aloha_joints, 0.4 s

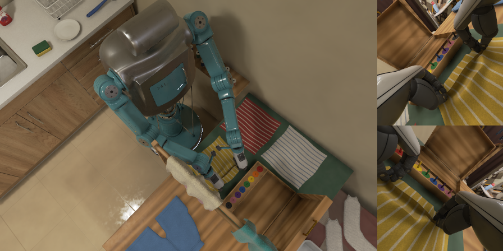R joints 36 0 -27 61 -4 -56 29, 594 -113 817, 2 0 -100, 100 -1 2, 0, tips 11 47 121, 20 51 124, 5 57 125. L joints 48 -1 -46 48 13 -51 29, 595 41 817, -3 1 -100, -98 19 4, 0, tips 16 -43 122, 21 -56 124, 4 -54 124. Torso joints 381. Base. Camera 697 -296 2226, -30 19 -94, 66 75 -6
[0.832, -0.017, -0.810, 0.843, 0.227, -0.895, 0.515, 0.00, 0.016, -0.043, 0.122, 0.021, -0.056, 0.124, 0.004, -0.054, 0.124, 0.627, 0.004, -0.463, 1.073, -0.062, -0.977, 0.507, 0.00, 0.011, 0.047, 0.121, 0.020, 0.051, 0.124, 0.005, 0.057, 0.125, 0.381, 0.000, 0.000, 0.000]

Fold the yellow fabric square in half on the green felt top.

[0.798, 0.016, -0.811, 0.956, 0.190, -0.945, 0.552, 0.00, 0.017, -0.051, 0.119, 0.021, -0.048, 0.121, 0.004, -0.053, 0.124, 0.617, 0.014, -0.460, 1.133, -0.058, -1.015, 0.500, 0.00, 0.019, 0.072, 0.107, 0.020, 0.032, 0.114, 0.005, 0.045, 0.119, 0.380, 0.000, 0.000, 0.000]
